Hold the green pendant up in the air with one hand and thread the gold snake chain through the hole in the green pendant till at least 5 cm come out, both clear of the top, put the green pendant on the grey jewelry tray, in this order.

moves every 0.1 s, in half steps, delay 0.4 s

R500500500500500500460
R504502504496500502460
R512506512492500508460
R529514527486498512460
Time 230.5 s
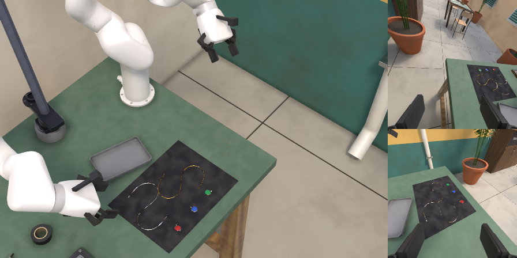C552 R441865472577556530538497408089e326770502 L525855603537558428429468438089e414778602

R545524541482498516460
R563534559478498520460
R577542570476498522460
R586550580474498525465
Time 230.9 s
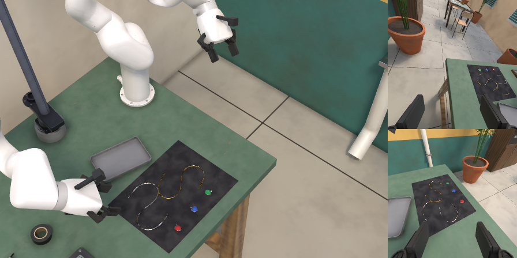C552 R442865473575559528538495408073e327770502 L525855603537558428429468438089e414778602

R586558580474498525500
R582564574474496525500
R573574565474496525500
R559576553476496522500
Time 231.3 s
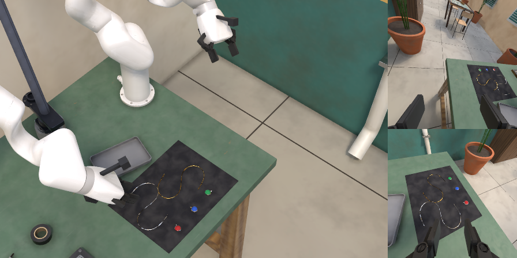C552 R455872484566573521542488410037e337771502 L525854603537558428429468438089e414778602

R549572547480496522500
R537558533482496518500
R524540520486498516500
R514522510490498510500
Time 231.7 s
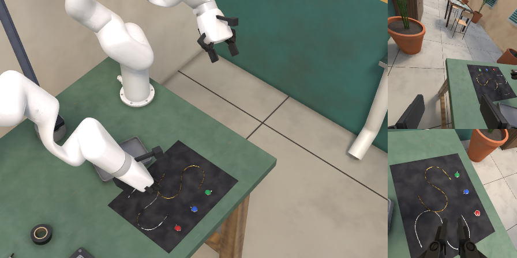C552 R470886498551586509547482413016e356777504 L525855603537558428429468438089e414778602

hold
hold
R498500500
hold
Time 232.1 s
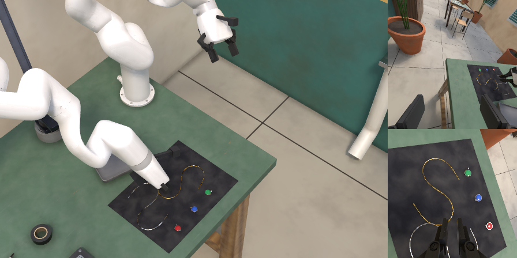C552 R476896504539592501551479417016e368786514 L525855603537558428429468438089e414778602

R502502502500500504500
R508512500500500516500e516518516
R514522500501502532500
R520534500501502544500
R524540498499502548500
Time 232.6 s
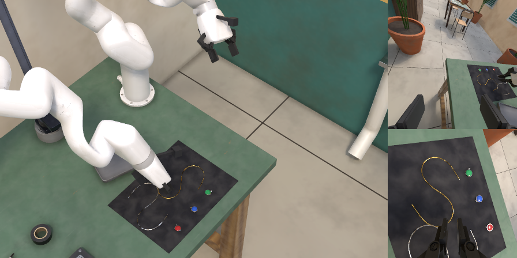C552 R477897504538592500552479417016e369787515 L525855603537558428429468438089e414778602

R518542496499502542500
R512534498499502528500
R508524502500500514500
R504518502
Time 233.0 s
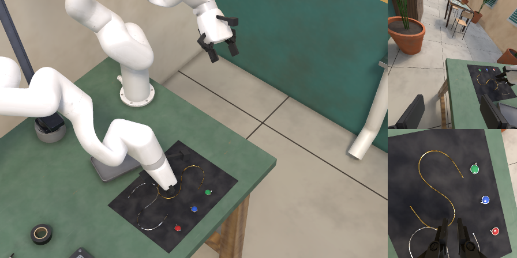C552 R479901504521598500554489417016e375793518 L525854603537558428429468438089e414778602

R502512498
hold
hold
R500512500500500500492
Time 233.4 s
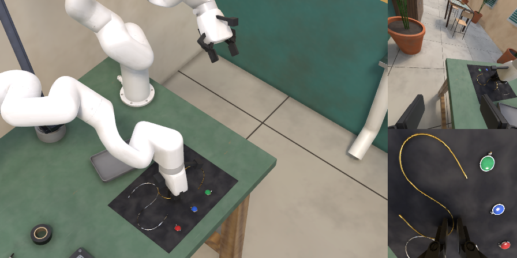C552 R482907504500600500555500416016e385805517 L525855603537558428429468438089e414778602

R500512500500500500492
R498512500500500500492
R498512502500500500486
hold
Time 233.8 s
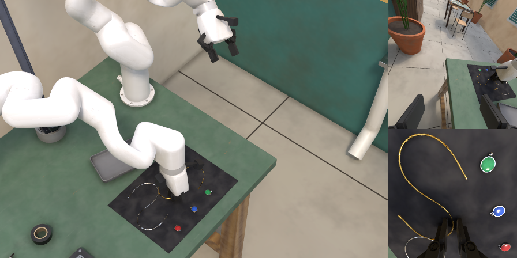C552 R482907504500600500555500416016e385805517 L525854603537558428429468438089e414778602

hold
R498508500
R496502500
R494490500
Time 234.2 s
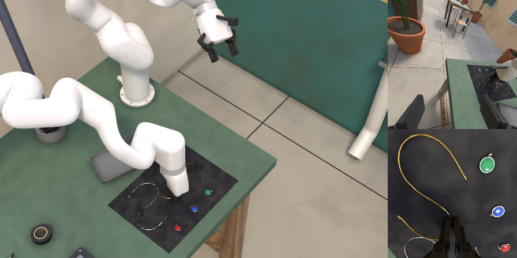C552 R483907504500600500555501416003e385805517 L525854603537558428429468438089e414778602

R492468500
R488444500
R490420500500498496500
R486404498500496496500
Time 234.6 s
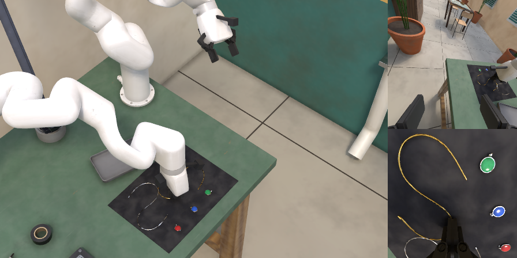C552 R483907504500600500555500416000e385805517 L525855603537558428429468438089e414778602

R490412498500494496500
R494450500
hold
hold
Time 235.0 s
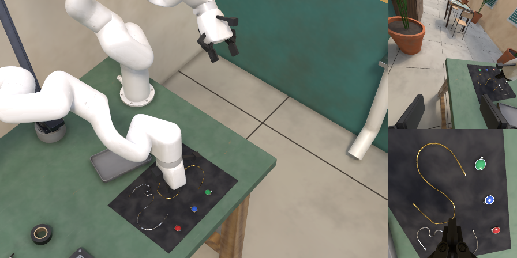C552 R480896504501600500556500417000e381800517 L525855603537558427429468438089e414778602

hold
hold
hold
R500500500
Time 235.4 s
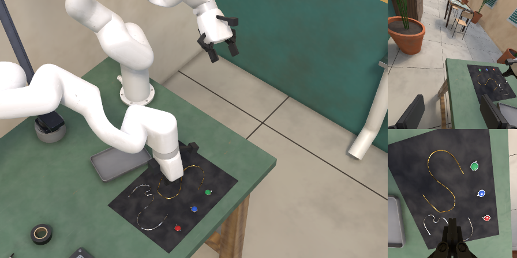C552 R479887504502600500557499418000e377794516 L525855603537558427429468438089e414778602

hold
hold
hold
hold
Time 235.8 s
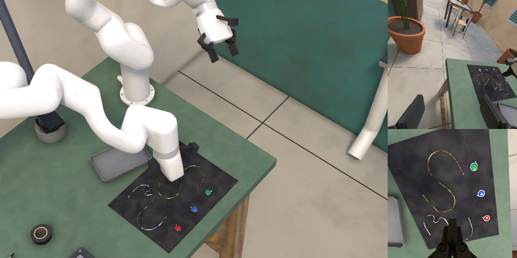C552 R479887504502600500557499418000e377794516 L525855603537558428429468438089e414778602

hold
hold
hold
hold
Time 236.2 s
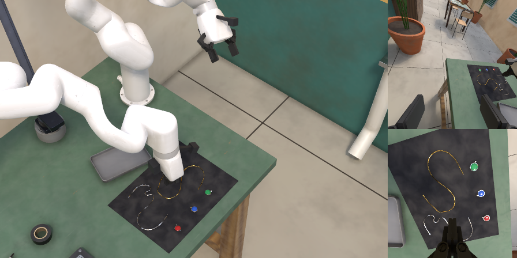C552 R479887504502600500557499418000e377794516 L525855603537558428429468438089e414778602

hold
hold
hold
hold
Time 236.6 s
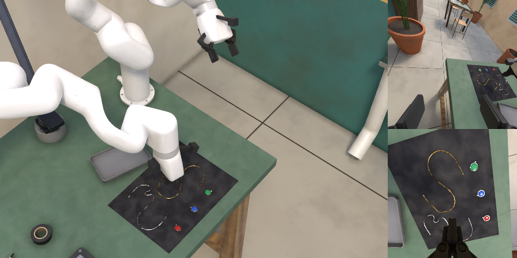C552 R479887504502600500557499418000e377794516 L525855603537558428429468438089e414778602

R504510502500488500516
R508522506500474500500
R512538510498460502500
R516544510498452502500
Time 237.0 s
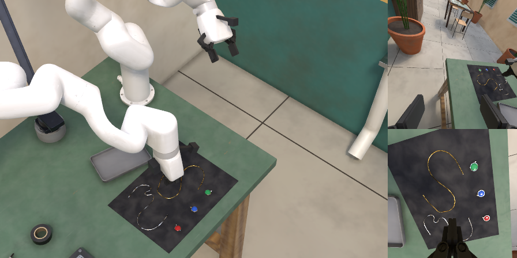C552 R479887504502600500557499418000e377794516 L525855603537558428429468438089e414778602

R518546512500450502500
R516550512500452502500
R516550512500458500500
R516548514500466500500
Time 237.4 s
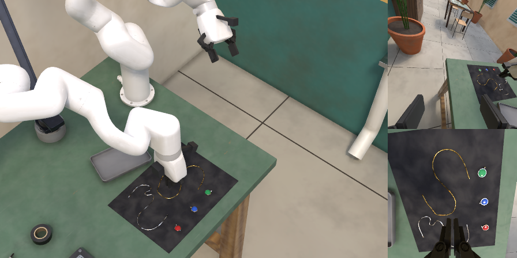C552 R481892505501600500572499431008e379796515 L525855603537558428429468438089e414778602

R514542508500480500500
R512534508
R506526506
R502518502
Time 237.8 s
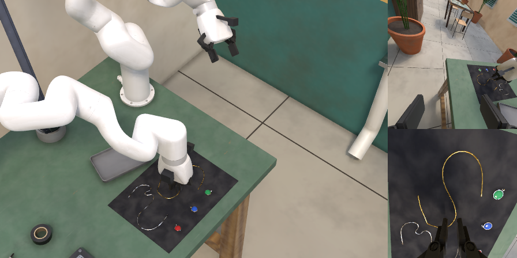C552 R484902508500600500590500456016e384802514 L525855603537558428429468438089e414778602

R500512500
hold
hold
R498512500500500500492
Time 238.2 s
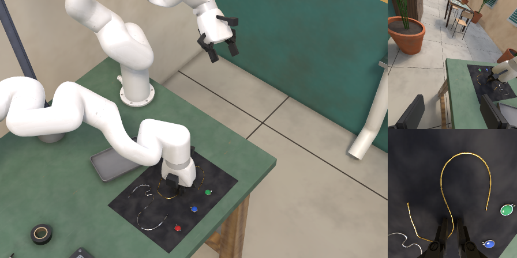C552 R487907509500600500592500462016e387808514 L525854603537558428429468438089e414778602

R498512500500500500492
R498512500500500500492
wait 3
R498512500500500500492
R496512500500502500495
hold
R498512498500500500495
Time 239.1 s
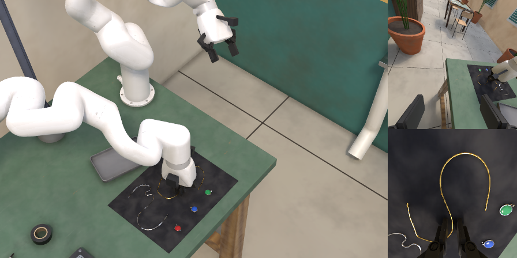C552 R487907509500600500592500462016e387808513 L525855603537558428429468438089e414778602

hold
hold
hold
hold
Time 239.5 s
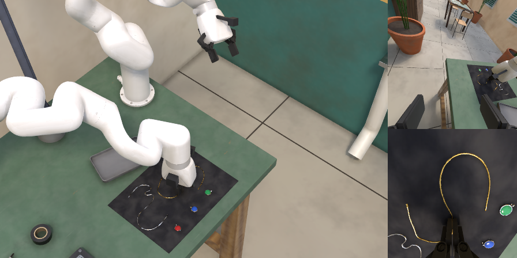C552 R487908509500600500592500461001e387808514 L525854603537558428429468438089e414778602

hold
hold
R498506498
R498502498
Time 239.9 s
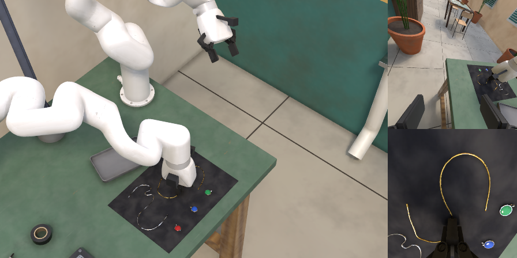C552 R487908509500600500592500462000e387808514 L525854603537558428429468438089e414778602

R496496498
R494486498
R494466498
R494444500e482472506
R492424500500500498500
R486410500500502498500
R484392496500502494500
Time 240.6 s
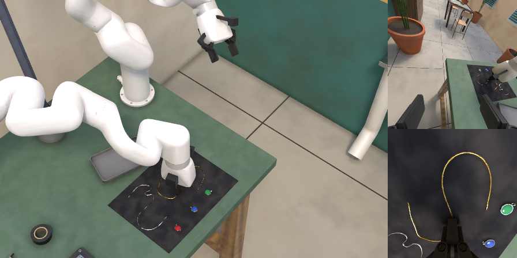C552 R486907509500600500592500462000e387807513 L525855603537558428429468438089e414778602

R484382498500502494500 L500500498500500502460
R478378498500502494500 L498504490500496506460
R476378498500502492500 L495508474502492514460
R466382495500504490500 L489518448502486520500
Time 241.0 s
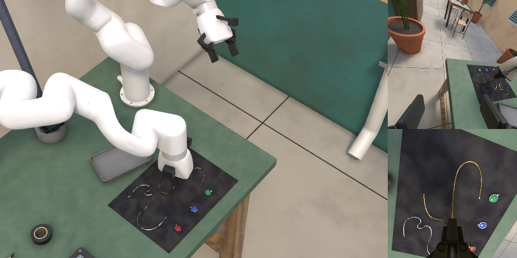C552 R484894509501600500592499461000e382799514 L525855603537558427429468438089e414778602

R456392495500504490500 L484526424504484524460
R446398495502502490500 L478538400505480528460
R438404493502502490500 L476542386507478530462e438546491
R430406491502504490500 L472548377507474532500e446542501
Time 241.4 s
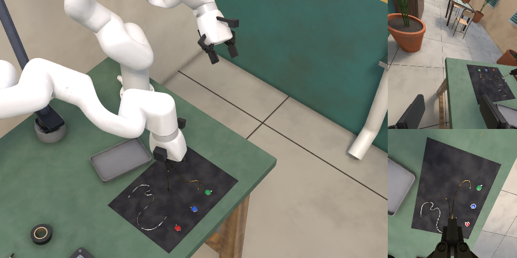C552 R480870508507600500591494460000e371788512 L524855601536560429432465436086e413779602

R428408493500504490500 L472546377507470532500e464526513
R428410493500504490500 L471548373507468532500e486508516
R428408491500504488500 L473546371509468532500e512488506
R428410493502502490500 L473546373509466532500e532476491
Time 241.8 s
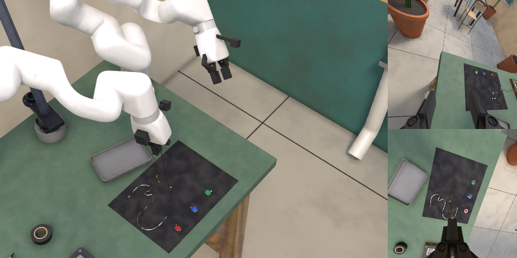C552 R470849507515599500590487458000e355777509 L521862583533568435448456427053e403786599

R426410493502502490500 L471550373509466532500e548470477
R426410491502504490500 L472554377509464528500e559470463
R428410491500504492500 L474558385509466526500e567474451
R432412491500502492500e431508471 L476562388508466524500e569482439
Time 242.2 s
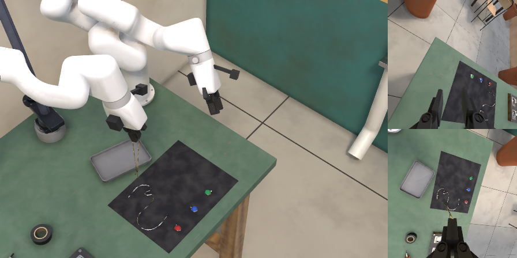C552 R454829506524597500587479455000e330770503 L515872555528580447478451415033e402786600

R440420493500502492500 L478562394508468522500e557500427
R450436495502502494500 L478558402508472520500e530522421
R460448497502502496500 L482552416508474518500
R472464497 L489538442508476514500
